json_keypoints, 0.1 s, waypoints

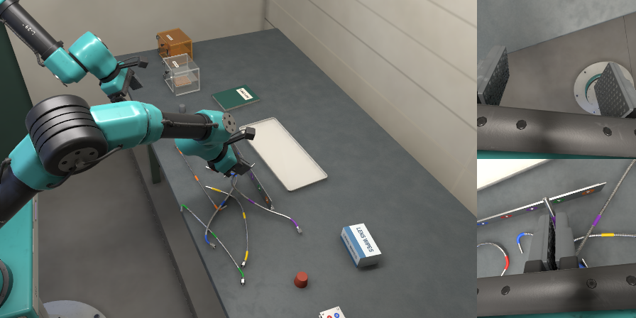R 743 -83 121, 68 -2 -73, -3 -100 -1, 4. L 499 217 194, 48 0 -88, -36 -91 -20, 94. Camera 429 -876 953, 26 68 -69, 95 -32 4
{"right": {"points": [661.3, -80.8, 208.8, 743.8, -71.0, 121.4, 743.0, -94.9, 121.2]}, "left": {"points": [441.9, 217.0, 299.6, 478.6, 165.2, 182.9, 520.0, 269.0, 205.5]}}

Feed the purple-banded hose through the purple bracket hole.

{"right": {"points": [662.0, -34.5, 177.4, 743.7, -43.0, 89.3, 739.3, -62.5, 89.3]}, "left": {"points": [441.8, 217.2, 299.5, 478.5, 165.3, 182.9, 519.9, 269.2, 205.4]}}
